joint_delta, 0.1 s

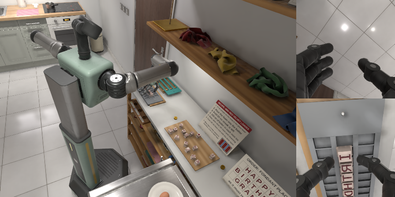R joints 96 25 -111 89 -71 9 -2, 547 -125 96, -5 3 -100, -92 40 6, 35, tips 0 -28 145, 23 101 131, 0 26 146, -23 100 131. L joints 46 98 -88 84 -49 9 0, 250 699 -5, -1 0 -100, -19 98 0, 40, tips 0 29 145, 23 -28 147, 0 -28 147, -23 -28 147. Torso joints 804. Base. Camera -474 -857 1104, 60 45 -66, 64 -76 6

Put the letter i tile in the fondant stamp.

R491490488485510500489494t500501500i500501498m500499500r500502498 L500500500500501500500501t500500500i500501500m500501500r500501500
